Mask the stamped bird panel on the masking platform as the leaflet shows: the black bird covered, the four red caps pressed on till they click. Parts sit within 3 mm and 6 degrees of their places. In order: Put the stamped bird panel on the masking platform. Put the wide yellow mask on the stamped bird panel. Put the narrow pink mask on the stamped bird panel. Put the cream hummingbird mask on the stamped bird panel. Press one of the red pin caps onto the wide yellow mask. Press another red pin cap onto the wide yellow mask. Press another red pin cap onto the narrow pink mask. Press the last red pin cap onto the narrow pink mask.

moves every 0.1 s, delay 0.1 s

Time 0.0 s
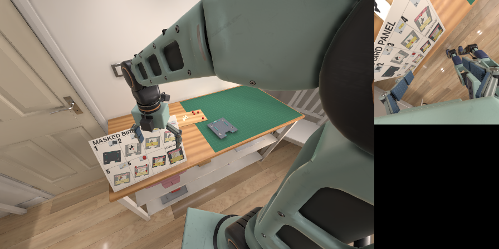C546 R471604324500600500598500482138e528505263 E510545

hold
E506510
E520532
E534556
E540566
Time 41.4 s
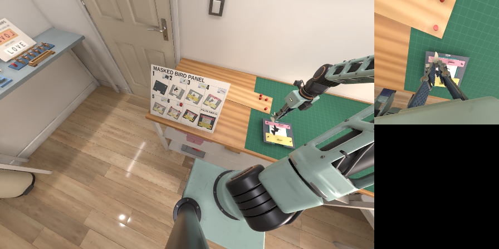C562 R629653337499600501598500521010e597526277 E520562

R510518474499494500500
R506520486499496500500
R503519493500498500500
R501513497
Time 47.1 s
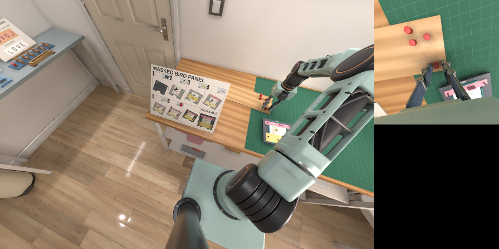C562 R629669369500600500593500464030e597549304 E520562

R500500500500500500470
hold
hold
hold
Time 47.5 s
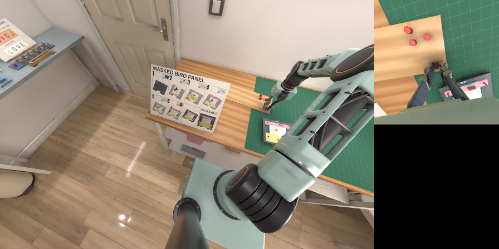C562 R629669369500600500593500464015e597549304 E520562

hold
hold
R500491500
R500481498
R497472489
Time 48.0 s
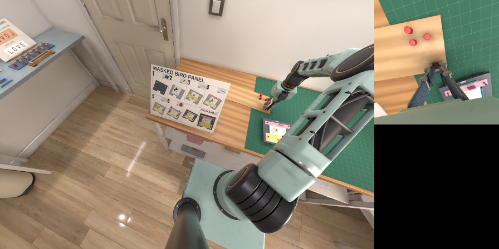C562 R629666369500600500593500464014e596546303 E520562

R494468478
R490471463500500501500
R487479451
R486487445
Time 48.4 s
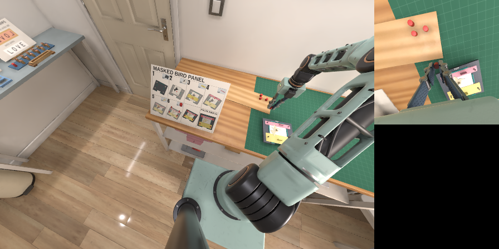C562 R626654357500600501593500464014e592530291 E520562

R485491443
R486496446
R487500449
R488505454
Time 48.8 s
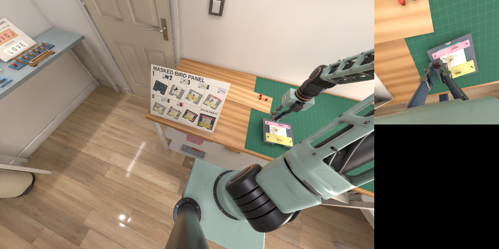C562 R620651333500600501593500464014e587518278 E520562

R490509463
R494515475
R497519487
R499518495
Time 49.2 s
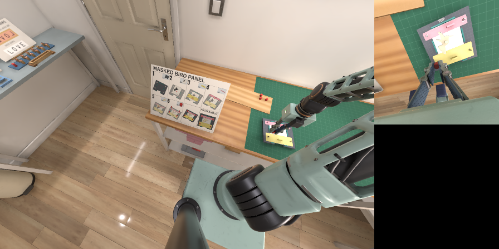C562 R616656319500600500593500464014e587516275 E520562

R499513498
hold
hold
R500500500
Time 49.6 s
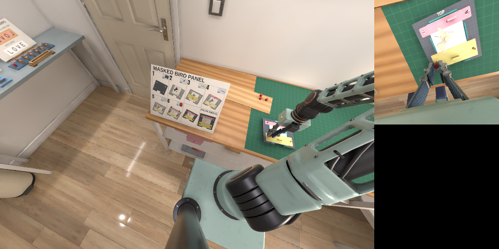C562 R616660318500600500593500464014e588518276 E520562

hold
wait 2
R500501501
R501503501
R501505501
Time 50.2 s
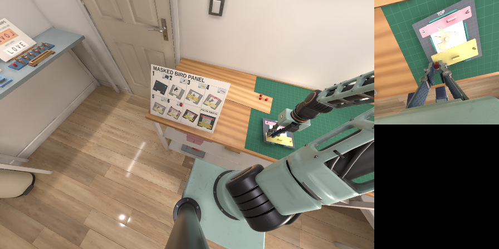C562 R616661318500600500593500464014e589519277 E520562

R501505500
R500505500
R500505500
R500505500
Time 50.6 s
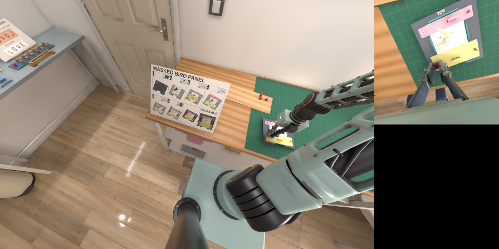C562 R616663319500600500593500464014e590520278 E520562

R500505500
R500505500e506504499
R500505500e506504499
R500505500e504503501
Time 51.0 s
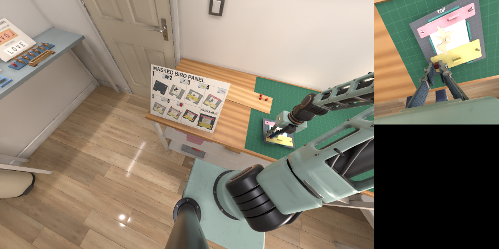C562 R616665319500600500593500464014e591521278 E520562

R500508500e503504503
R500508501e503505504
Re503504503
R500506500
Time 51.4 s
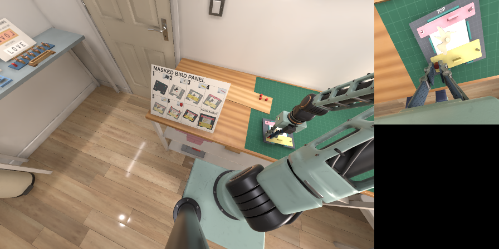C562 R616665319500600500593500464015e592521278 E520562

R500504500
R500502500
R500500501
hold
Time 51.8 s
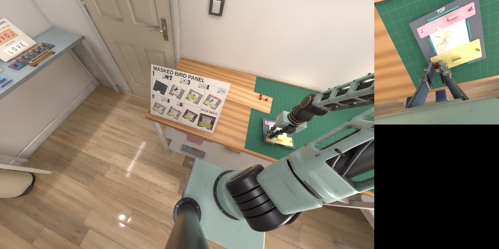C562 R616665318500600500593500464014e592521278 E520562

hold
R500500500501500500510
hold
R500500500
hold
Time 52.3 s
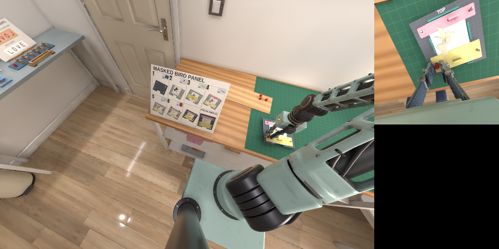C562 R616665319500600501593501464025e592521277 E520562

R500495500
R500486500
R502476507500500500505
R506469520
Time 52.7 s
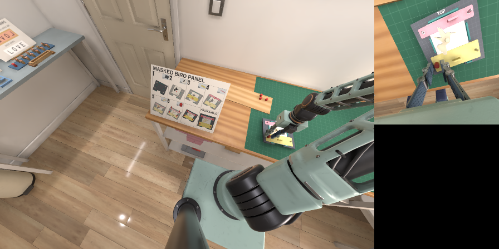C562 R616661319500600501593501464025e589518275 E520562

R511472536501500500500
R514481550502500499500
R516491557503500499500
R517497559504500499500
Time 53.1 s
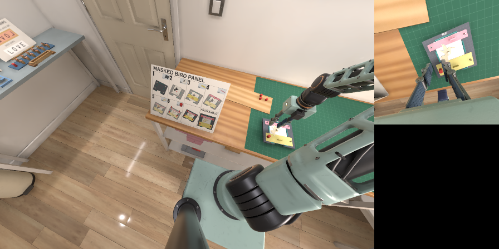C562 R621650336501600503593500464030e589521281 E520562

R518499561504500498500
R517500560504500498500
R517501561504500498500
R517503559504500498500
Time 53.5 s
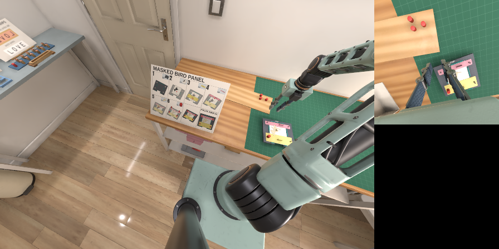C562 R629650362502600507593501464030e594533294 E520562

R515506553504500498500
R513510544503500498500
R511515534503500498500
R507520523
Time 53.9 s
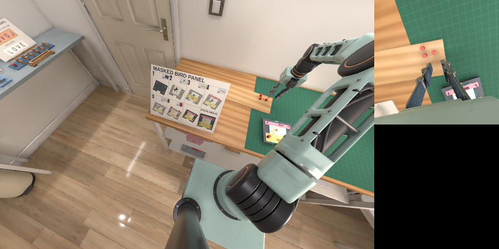C562 R635653384504599511593501464030e595549306 E520562

R504520512
R502516504
R501510501
R500504500
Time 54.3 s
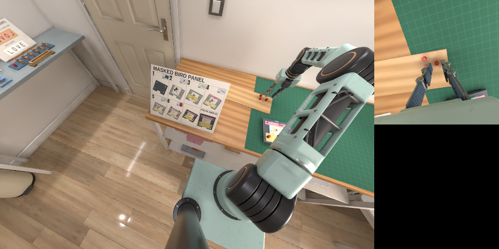C562 R636661388504599512593500464030e596555309 E520562

hold
hold
hold
hold
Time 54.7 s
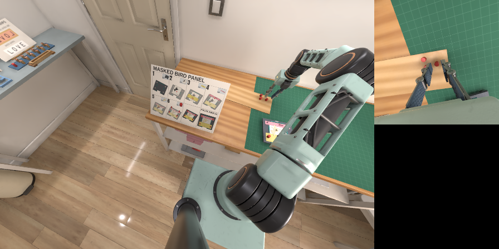C562 R636661388505599512593500464030e596555309 E520562

R499505499
R498510499
R498512499
R500512500501500500500
R500511500
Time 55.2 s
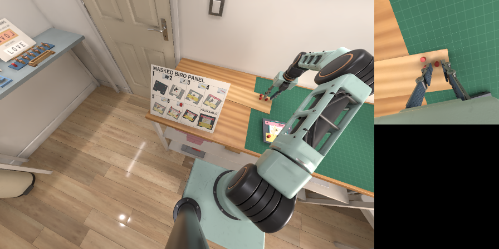C562 R636665388505599513593500464030e596557309 E520562

R500509499
R500504500
hold
hold
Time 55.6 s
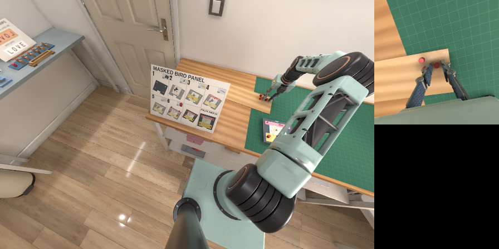C562 R636668388505599513593501464030e597558310 E520562

R500500500500500500470
hold
hold
hold
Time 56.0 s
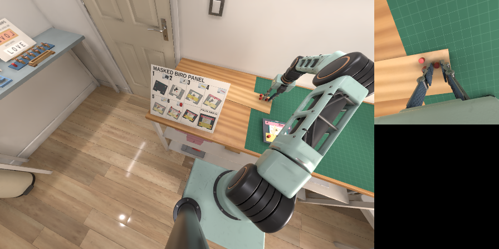C562 R636668388505599513593501464015e597558310 E520562

hold
hold
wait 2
R500490500
R501478497
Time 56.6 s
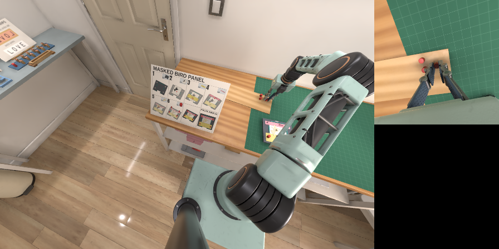C562 R636668388505599513593501464014e596557309 E520562

R502469483e502473483
R504467467e503462472
R506473451e504458463
R507483441
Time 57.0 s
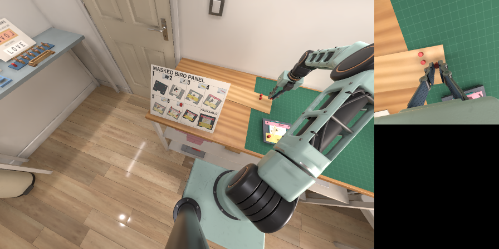C562 R637655379505599514593500464014e597541298 E520562

R508491436
R508494434
R508496435
R508496436
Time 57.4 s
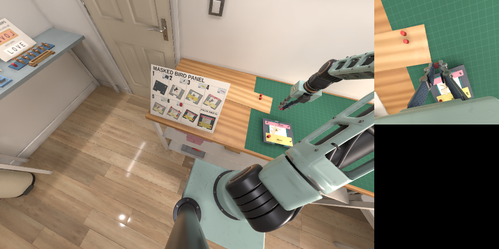C562 R640651351505599514593500464014e597527280 E520562

R508497436499500501500
R507499439
R506504445
R506509452
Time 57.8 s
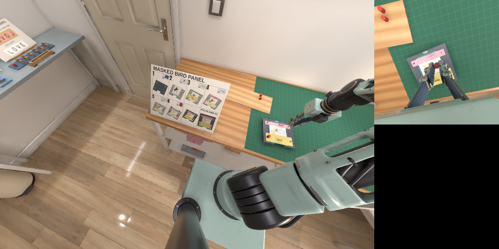C562 R644650323505599514593500464014e597521265 E520562

R504516467
R503520480
R501520490
R500514498
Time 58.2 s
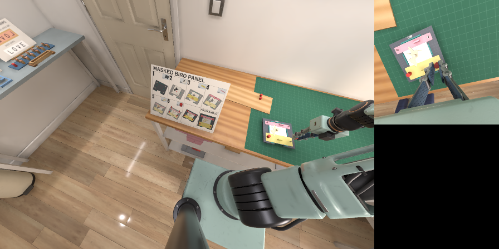C562 R645657310504599513593501464014e600523261 E520562

R500507501
R500502500
hold
hold
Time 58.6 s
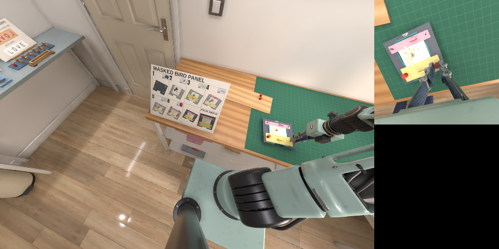C562 R645660310504599513593501464014e601524262 E520562

hold
R500501500
R501503500
R501505500
R501505500
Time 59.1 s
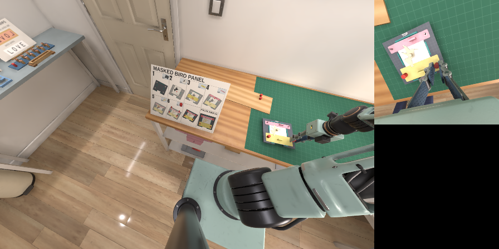C562 R646661310504599513593501464014e602524262 E520562

R500505500
R500505500
R500505500
R500505500
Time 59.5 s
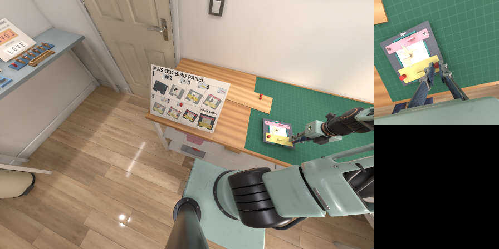C562 R646663310504599513593501464014e603526262 E520562

R500505500
R500505500
R500505500
R500507500
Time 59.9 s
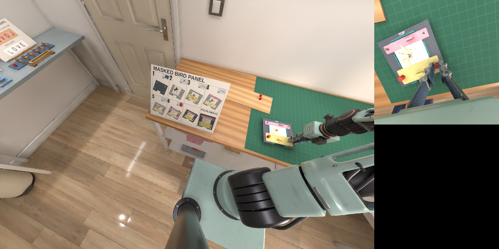C562 R646664310505599513593500464014e604526263 E520562

R500508500
hold
R500506500e505504496
R500504500e504503496
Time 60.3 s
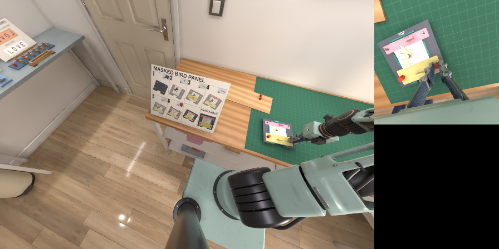C562 R646665310505599513593500464014e604527262 E520562

R500502500e501501498
R500501500
R500500500
hold
